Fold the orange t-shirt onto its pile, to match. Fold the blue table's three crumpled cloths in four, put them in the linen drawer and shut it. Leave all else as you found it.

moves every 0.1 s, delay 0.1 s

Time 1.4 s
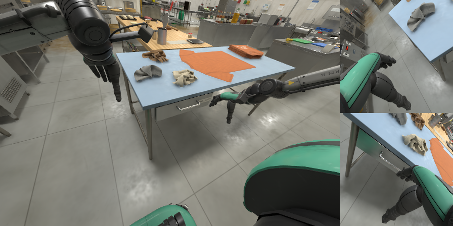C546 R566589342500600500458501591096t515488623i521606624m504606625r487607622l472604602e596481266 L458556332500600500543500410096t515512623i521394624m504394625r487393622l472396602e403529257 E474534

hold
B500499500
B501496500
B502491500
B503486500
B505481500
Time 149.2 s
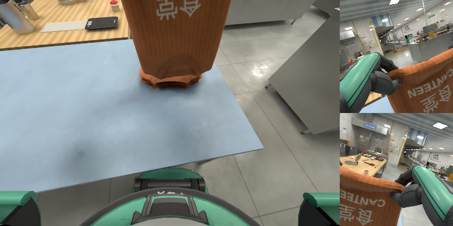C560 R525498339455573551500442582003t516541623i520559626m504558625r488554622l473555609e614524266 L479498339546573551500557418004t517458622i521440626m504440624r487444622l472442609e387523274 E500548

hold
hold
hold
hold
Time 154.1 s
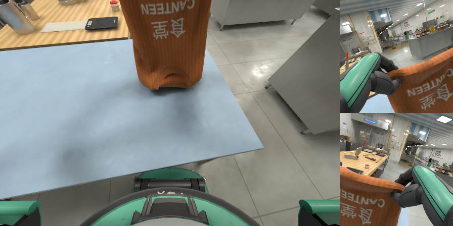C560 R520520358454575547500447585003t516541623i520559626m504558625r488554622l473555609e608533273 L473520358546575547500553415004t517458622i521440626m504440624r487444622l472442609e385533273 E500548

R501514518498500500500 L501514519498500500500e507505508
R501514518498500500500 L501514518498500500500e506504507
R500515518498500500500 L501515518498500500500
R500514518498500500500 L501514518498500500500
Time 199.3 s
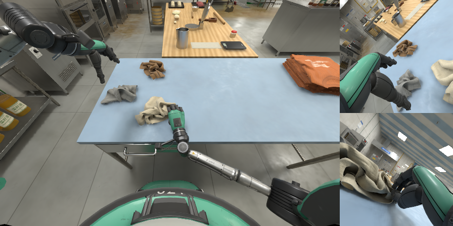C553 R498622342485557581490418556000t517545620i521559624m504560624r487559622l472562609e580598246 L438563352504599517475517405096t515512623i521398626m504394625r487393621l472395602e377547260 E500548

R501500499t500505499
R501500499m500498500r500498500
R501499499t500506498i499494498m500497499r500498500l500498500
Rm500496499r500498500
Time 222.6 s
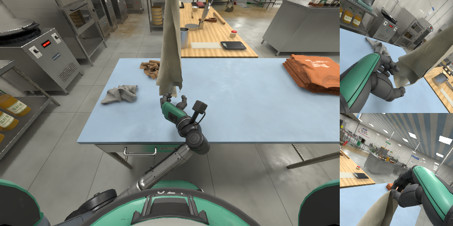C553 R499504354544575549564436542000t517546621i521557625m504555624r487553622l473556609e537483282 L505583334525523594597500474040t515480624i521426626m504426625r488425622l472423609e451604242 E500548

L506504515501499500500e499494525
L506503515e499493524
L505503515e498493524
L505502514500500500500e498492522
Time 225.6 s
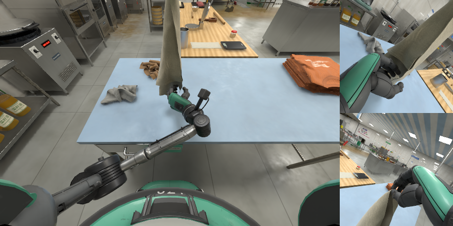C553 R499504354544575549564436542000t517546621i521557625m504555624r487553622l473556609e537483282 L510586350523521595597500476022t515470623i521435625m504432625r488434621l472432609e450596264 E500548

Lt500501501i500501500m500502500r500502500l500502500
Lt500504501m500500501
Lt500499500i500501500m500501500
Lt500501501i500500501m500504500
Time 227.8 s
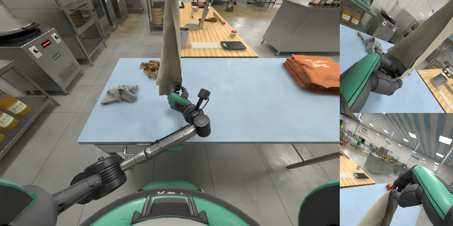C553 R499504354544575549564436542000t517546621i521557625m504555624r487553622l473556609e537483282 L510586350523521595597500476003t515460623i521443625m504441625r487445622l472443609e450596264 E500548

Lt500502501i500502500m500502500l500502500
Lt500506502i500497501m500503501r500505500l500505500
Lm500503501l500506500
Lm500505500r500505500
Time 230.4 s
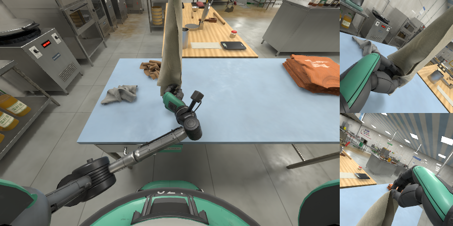C553 R501506355542575550563436544000t517546621i521557625m504555624r487553622l473556609e542484284 L505584347532524592593508465000t516458623i521445625m504450625r487452622l472449609e439597263 E500548

R506502502500498500500e509499501 L488493493500507506500
R506503502500498500500e508496498 L487494493500507506500
R506503501500498500500e507495496 L487494493500508507500
R506502501500498500500e507494495 L487493494500508507500
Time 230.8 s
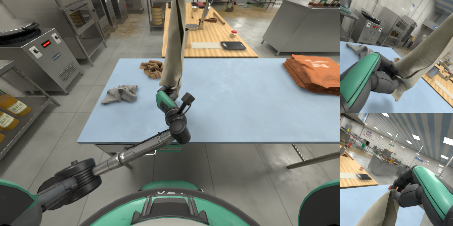C553 R503507356541575552561436546000t517546621i521557625m504555624r487553622l473556609e545483284 L500582344538528588589515457000t516458623i521445625m504450625r487452622l472449609e431597262 E500548

R506503501500498500500 L487494494499508507500
R506502501500498500500 L487493494500509507500
R507504501500497500500 L487494494500509507500
R507504502 L487494495499509507500
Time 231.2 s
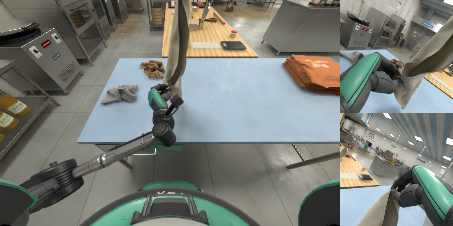C553 R506508356539575553560436548000t517546621i521557625m504555624r487553622l473556609e548482283 L495580341546532583580524446000t516458623i521445625m504450625r487452622l472449609e418594260 E500548

R506503502500498500500 L488494495499509507500m500505497
R506503501500497500500 L488494496500510508500
R506503501500497500500 L488494497500510508500i500507498
R507503501500497500500 L489494497499510508500m501505498
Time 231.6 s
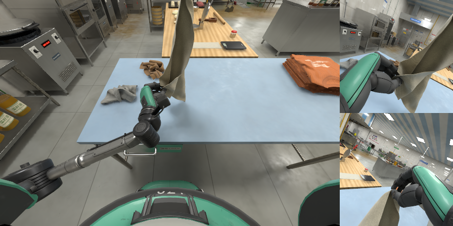C553 R509510357537575555558435550000t517546621i521557625m504555624r487553622l473556609e554481283 L490577339554539575567533434000t516458623i521444625m504450625r487452622l472449609e403587259 E500548

R506503501 L490495498499510508500
R506503501500498500500 L490496499500510508500t501486494l500501500
R506503501500497500500 L491496500501510508500i499507497r500501500
R506503501 L492496501503511508500
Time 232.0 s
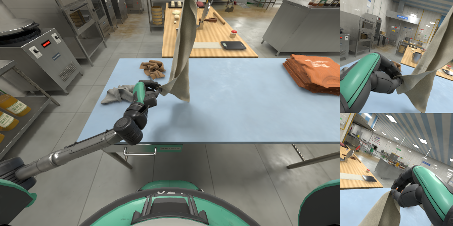C553 R511512358535575556556435552000t517546621i521557625m504555624r487553622l473556609e558482283 L486576338559546566553540425000t516458623i521445625m504450625r487452622l472450609e392578257 E500548

R505503501500498500500 L492497501504511508500
R505503501501498500500 L491498501505511508500
R505503501 L492497502506511508500
R504503500500498500500 L492497503506511508500
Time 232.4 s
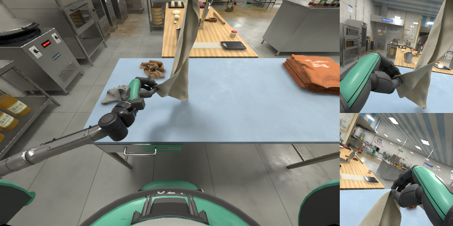C553 R513513358533575558554435553000t516546621i521557625m504555624r487553622l473556609e561482283 L482575339563549560535551421000t516458623i521445625m504450625r487453622l472450609e383569255 E500548

R504503501500498500500 L492498503505511508500
R505502501 L492498503505511508500
R505502501501498499500 L492498503506511508500
R504502501 L492498504506512508500
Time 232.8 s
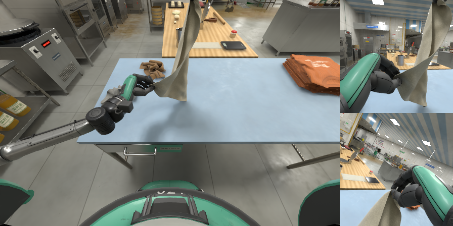C553 R515514359532574559552434554000t516546621i521557625m504555624r487553622l473556609e564482282 L479574340566552553515561422000t516458623i521445625m504450625r487453622l472450609e378560252 E500548

R504503500500498500500e504498497 L493498504506512508500
R504503500500498500500 L493498505506511508500
R504502500 L494498505506511508500
R504502501501498499500 L494498505506512508500
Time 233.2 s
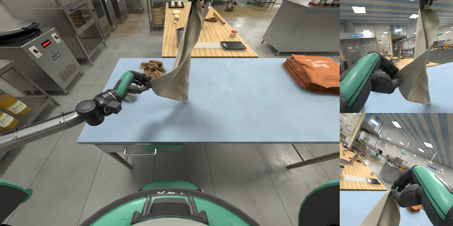C553 R516515359531574560551434555000t516546621i521557625m504555624r487553622l473556609e565482282 L476573342568556547497567426000t516458623i521445625m504450626r487453622l472450609e376556250 E500548

R504503501 L494498505505512508500
R504502501500498500500 L494498505505512509500
R504502500500498500500 L495497506506511509500
R504503500 L495498506506511508500
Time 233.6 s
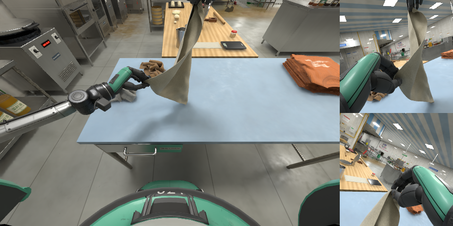C553 R518517359529573561549433557000t516545621i521557625m504555624r487553622l473556609e569482281 L474573344568562540473571435000t516458623i521445625m504450626r487453622l472450609e375553250 E500548

R504503500501498500500 L496498505506512508500
R504503501 L496498505506512508500
R505502501500498499500 L497497506506511508500
R506503500500498499500 L497497506506511508500
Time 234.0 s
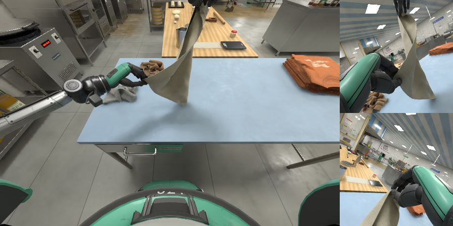C553 R520518360528573562547433557000t516545621i521557625m504555624r487553622l473556609e571483281 L472572346567566534455572448000t516458623i521445625m504450626r487453622l472450609e377556253 E500548

R506503499 L498496505506512508500
R506503500501498500500 L499496505505512508500
R506503500 L499497505505511509500
R506504500500498500500 L500497505505510508500
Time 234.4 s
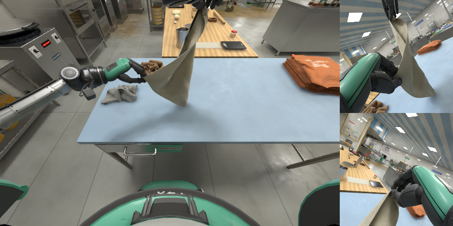C553 R522519360527572564545432558000t516545621i521557625m504555624r487553622l473556609e574483280 L471571348564571528440570461000t516457623i521445625m504450626r487453622l472450609e378558256 E500548

R507504500500498499500 L500495505504504505500
R508504499501497499500 L500494504501498502500
R509503499501497500500 L500494503500494500500
R510503499500497500500 L501493503499492499500
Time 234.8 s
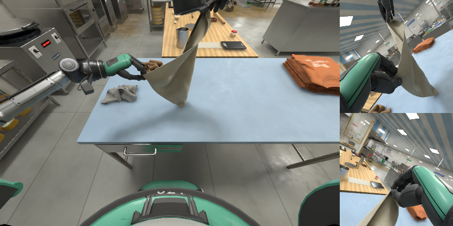C553 R526521360525572565542431559000t516545621i521557625m504555624r487553622l473556609e579485279 L471569350560574530435567465000t516457623i521445625m504450626r487453622l472450609e379557260 E500548

R511504499500497500500 L502491504499491499500
R511504499501496500500 L501489505499490499500
R512504500501496500500 L501488504499490498500
R513504500500497500500 L501487503499491498500
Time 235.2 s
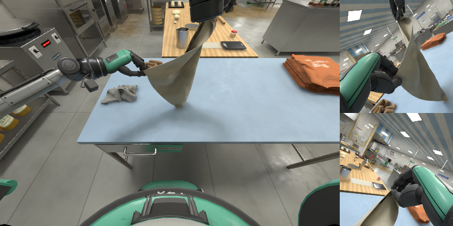C553 R530523360521571567539431561000t516545621i521557625m504555624r487553622l473556609e585486277 L471565352557574537442568455000t516457623i521445625m504450626r487453622l472450609e377551259 E500548

R513505499500497500500 L501486503499492498500
R513505499501497500500 L501485504499492499500
R513505499501497500500 L503484504498492499500e497477504
R514505500500497499500m500499500 L503483504498492498500
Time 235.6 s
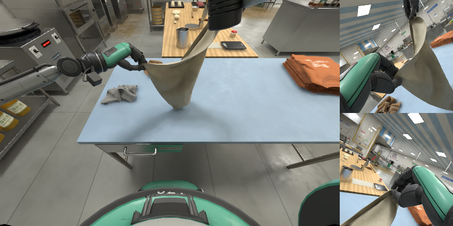C553 R535525359519571568536430562000t516545621i521557625m504555624r487553622l473556609e592489274 L472559354553573542449568447000t516457623i521445625m504450626r487453622l472450609e376543260 E500548

R514504500500497499500 L502483504499492498500
R514505499500497500500i499493498l500499500 L502484504499492499500
R514505499500498500500t501508498 L502483504499492499500
R514505499500498500500t501508497 L502483505499491499500
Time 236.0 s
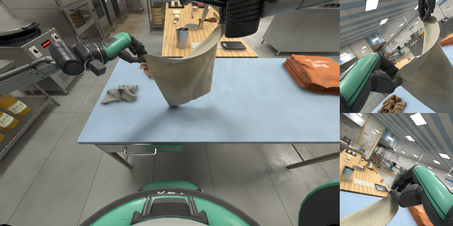C553 R541528359516571569533430564000t516545621i521557625m504555624r487553622l472555609e599493270 L473552356550573547457568441000t516457623i521445625m504450626r487453622l472450609e377543262 E500548

R514504500501497500500m500498500r500499500e518516493 L503483505499492499500
R514504500501497500500t501509496i500492497l500499500e519518493 L503482504499492498500
R514505500500498500500 L503482504499493498500
R513504499500498500500m501498499 L502484504499493499500
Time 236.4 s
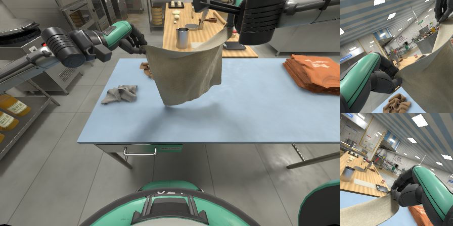C553 R546529359514570570531430564000t516546622i521557625m504554625r487552622l472554609e605498268 L473546358546573551465568435000t516457623i521445625m504450626r487453622l472450609e378546264 E500548

R512504499500497500500 L503484504499493499500
R513504499e514515490 L503484504499494499500
R513504499501498500500e513517491 L504485503500494500500e506497511
R512505500501498500500e513516491 L503485503500494500500
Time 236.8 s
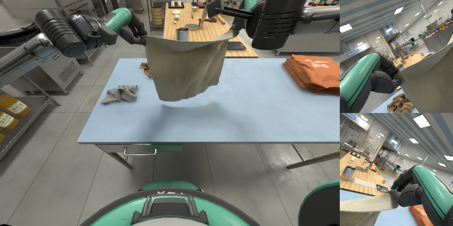C553 R552531359511570571528430565000t516546622i521557625m504554625r487552622l472554609e612504263 L475538360542573554473567431000t517457623i521445625m504450626r487453622l472450609e382546270 E500548

R511503500501498500500 L503485503499494499500
R510503499500498500500 L503487503499495499500
R506502499 L502492502
L500497501500499500500
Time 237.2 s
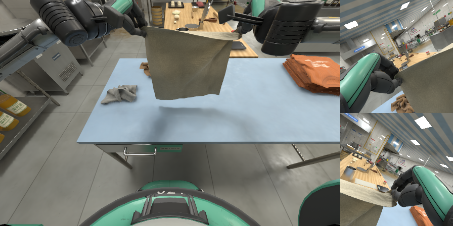C553 R556533359509570571527429565000t516546622i521557625m504554625r487552622l472554609e615509259 L476533361539573556478567429000t517457623i521445625m504450626r487453622l472450609e384545273 E500548

R500500500 L499500500
hold
hold
hold
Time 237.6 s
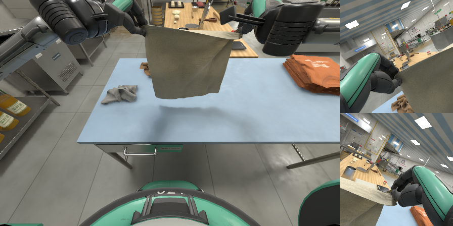C553 R556533359510570571527429565000t516546622i521557625m504554624r487552622l472554609e615509259 L476533361539573556479567429000t517457623i521445625m504450626r487453622l472450609e384545273 E500548

hold
hold
hold
hold
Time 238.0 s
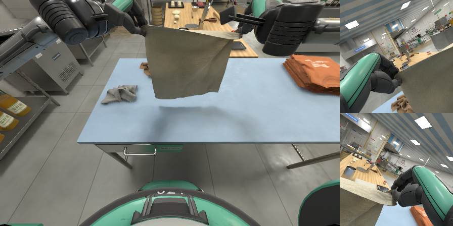C553 R556533359510570571527429565000t516546622i521557625m504554624r487552622l472554609e615509259 L476533361539573556479567429000t517457623i521445625m504450626r487453622l472450609e384545273 E500548

hold
hold
hold
hold
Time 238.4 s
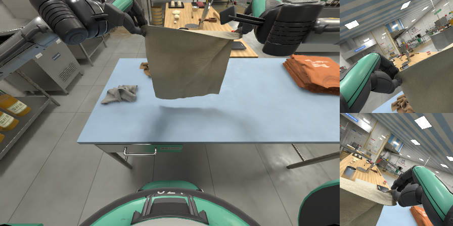C553 R556533359510570571527429565000t516546622i521557625m504554624r487552622l472554609e615509259 L476533361539573556479567429000t517457623i521445625m504450626r487453622l472450609e384545273 E500548

hold
hold
hold
hold
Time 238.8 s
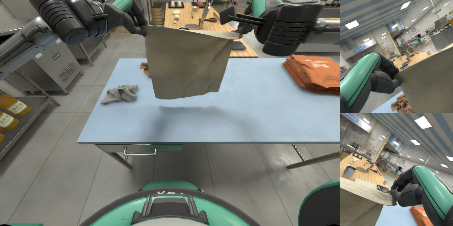C553 R556533359510570571527429565000t516546622i521557625m504554624r487552622l472554609e615509259 L476533361539573556479567429000t517457623i521445625m504450626r487453622l472450609e384545273 E500548

hold
hold
hold
hold
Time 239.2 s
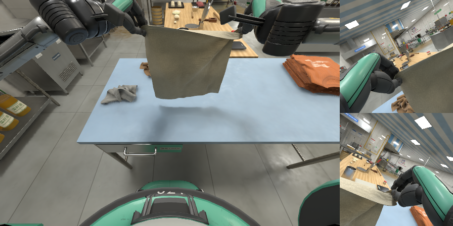C553 R556533359510570571527429565000t516546622i521557625m504554624r487552622l472554609e615509259 L476533361539573556479567429000t517457623i521445625m504450626r487453622l472450609e384545273 E500548

hold
hold
hold
hold
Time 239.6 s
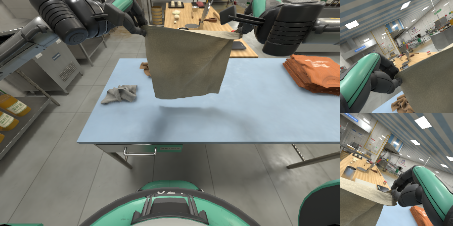C553 R556533359510570571527429565000t516546622i521557625m504554624r487552622l472554609e615509259 L476533361539573556479567429000t517457623i521445625m504450626r487453622l472450609e384545273 E500548

hold
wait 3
B500499500
B498495500
B495489500
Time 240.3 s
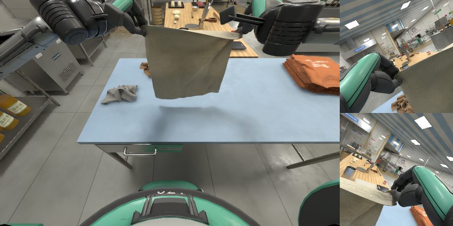C553 R556533359510570571527429565000t516546622i521557625m504554625r487552622l472554609e616509259 L476533361539573556479567429000t517457623i521445625m504450626r487453622l472450609e385545273 E500548

B492482501
R504499498500500500500 B490476501
B488470501
B486465500
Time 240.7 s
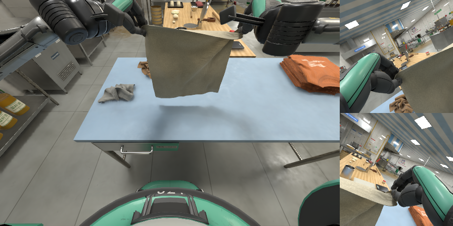C553 R556533359510570571526429566000t516546622i521557625m504554624r487552622l472554609e617509259 L476533361539573556479567429000t517457623i521445625m504450626r487453622l472450609e386545273 E500548

B484460500
B482457501
B481454501
B480452501
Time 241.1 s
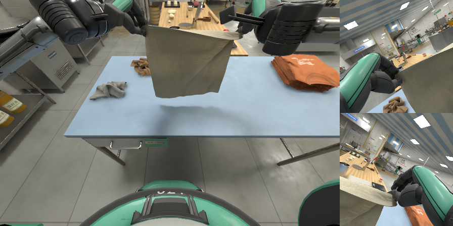C553 R556533359510570571526429566000t516546622i521557625m504554624r487552622l472554609e616509259 L476533361539573556479567429000t517457623i521445625m504450626r487453622l472450609e384545273 E500548

B479451501
B479451501
B480452501
B481454501
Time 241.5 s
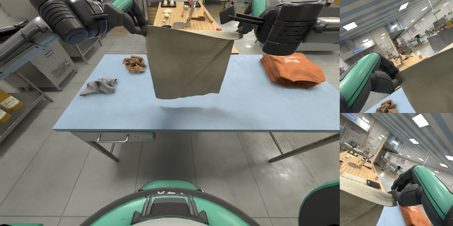C553 R556533359510570571526429566000t516546622i521557625m504554625r487552622l472554609e618509258 L476533361539573556478567429000t517457623i521445625m504450626r487453622l472450609e386545272 E500548

B482457501
B484460501
B486464501
B487469501
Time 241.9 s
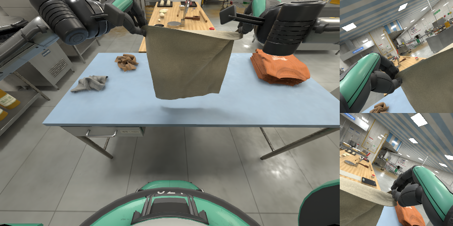C553 R556533359510570571527429566000t516546622i521557625m504554624r487552622l472554609e617509259 L476533361539573557478567429000t517457623i521445625m504450626r487453622l472450609e386545273 E500548

B489475500
B492481500
B495488500
B498494500
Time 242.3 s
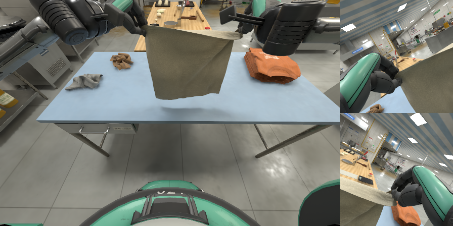C553 R556533359510570571527429566000t516546622i521557625m504554625r487552622l472554609e615509260 L476533361538573557478567429000t517457623i521445625m504450626r487453622l472450609e384545274 E500548

hold
hold
hold
hold
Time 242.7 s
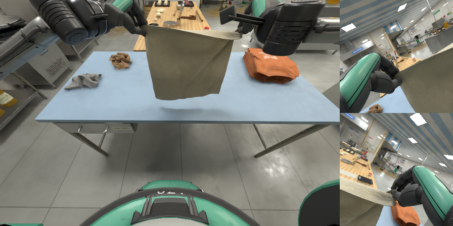C553 R556533359510570571526429566000t516546622i521557625m504554625r487552622l472554609e616509259 L476533361539573556479567429000t517457623i521445625m504450626r487453622l472450609e384545273 E500548

hold
hold
hold
hold
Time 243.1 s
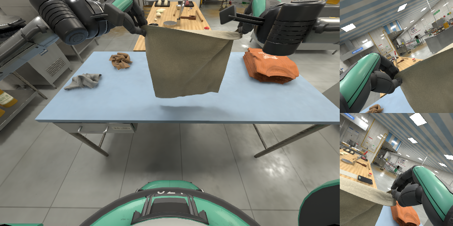C553 R556533359510570571527429566000t516546622i521557625m504554625r487552622l472554609e615509259 L476533361539573556478567429000t517457623i521445625m504450626r487453622l472450609e384545274 E500548

hold
hold
hold
hold
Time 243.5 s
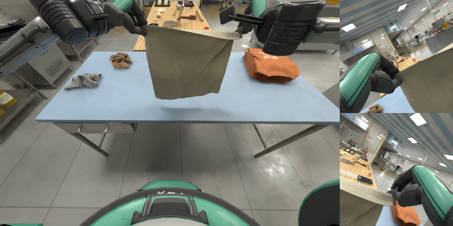C553 R556533359510570571526429566000t516546622i521557625m504554625r487552622l472554609e615509259 L476533361539573556479567429000t517457623i521445625m504450626r487453622l472450609e384545273 E500548

hold
hold
hold
hold
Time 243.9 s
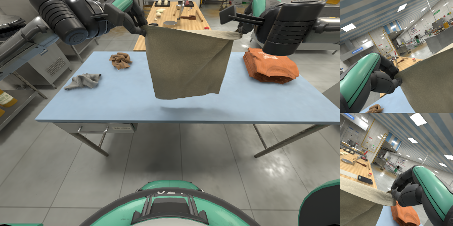C553 R556533359510570571526429566000t516546622i521557625m504554625r487552622l472554609e615509259 L476533361539573556479567429000t517457623i521445625m504450626r487453622l472450609e384545273 E500548

hold
hold
hold
hold
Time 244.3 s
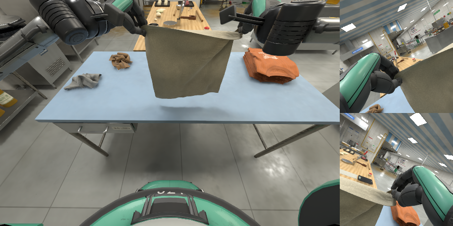C553 R556533359510570571526429566000t516546622i521557625m504554624r487552622l472554609e615509259 L476533361539573556479567429000t517457623i521445625m504450626r487453622l472450609e384545273 E500548

hold
hold
hold
hold
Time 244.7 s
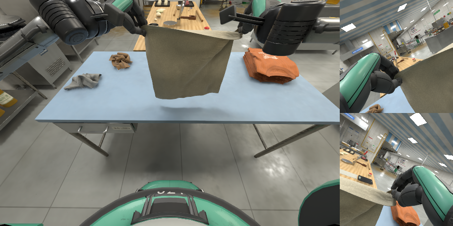C553 R556533359510570571526429566000t516546622i521557625m504554625r487552622l472554609e615509259 L476533361539573556479567429000t517457623i521445625m504450626r487453622l472450609e384545273 E500548

hold
hold
B498500500
B489500500
B475499500
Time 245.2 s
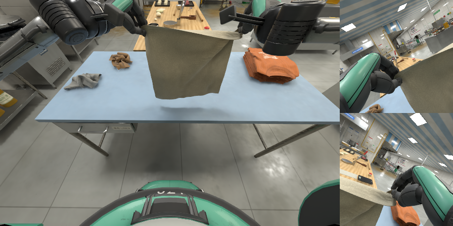C553 R556533359510570571526429566000t516546622i521557625m504554625r487552622l472554609e615509259 L476533361539573556479567428000t517457623i521445625m504450626r487453622l472450609e384545273 E500548

B465499500
B466499500
B478499500
hold
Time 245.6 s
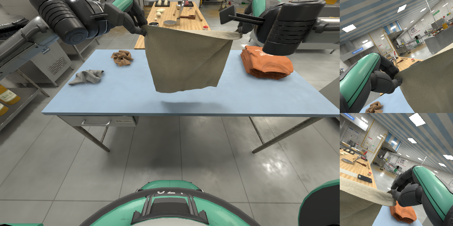C553 R556532359510569572526429565000t516546622i521557625m504554625r487552622l472554609e615509263 L476532362539572557478568429000t517457623i521445625m504450626r487453622l472450609e384545277 E500548

hold
hold
hold
hold
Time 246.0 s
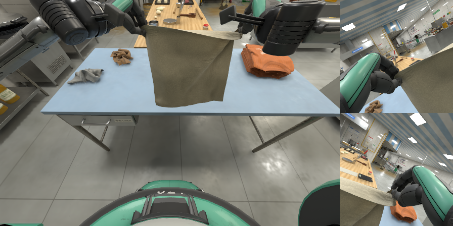C554 R556534359510570571526430566000t516546622i521557625m504554624r487552622l472554609e615508258 L476534361539573556479566428000t517457623i521445625m504450626r487453622l472450609e384545272 E500548

hold
hold
hold
hold
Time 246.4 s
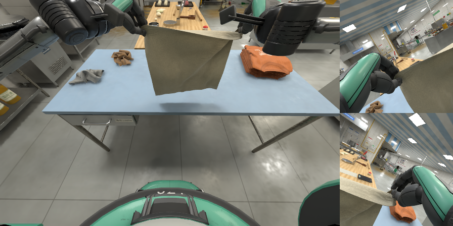C553 R556533359510570571526429566000t516546622i521557625m504554624r487552622l472554609e615509260 L476533361539573557479567429000t517457623i521445625m504450626r487453622l472450609e384545274 E500548

hold
hold
hold
R500500499 L500500499
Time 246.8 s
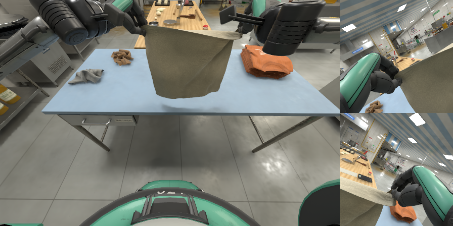C553 R556533359510570571526429566000t516546622i521557625m504554624r487552622l472554609e615509259 L476533361539573556479567429000t517457623i521445625m504450626r487453622l472450609e384545274 E500548

R500503498 L500502497
R500505495499499500500e503507498 L500503493
R499507492e505510497 L499503490499499500500
R499507491499499501500e505511497 L499504489
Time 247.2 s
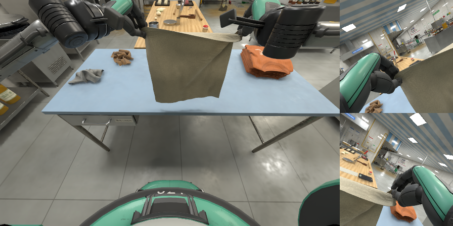C553 R556535357509570571526430566000t516546622i521557625m504554624r487552622l472554609e616511258 L475534359538573556479566428000t517457623i521445625m504450626r487453622l472450609e383545272 E500548

R499509491498499501500e505509496 L500506489
R499510491498499501500e505507495 L500506489499500501500
R499511491498499500500e504504495 L499508488498499501500
R500511490498499500500 L499508487
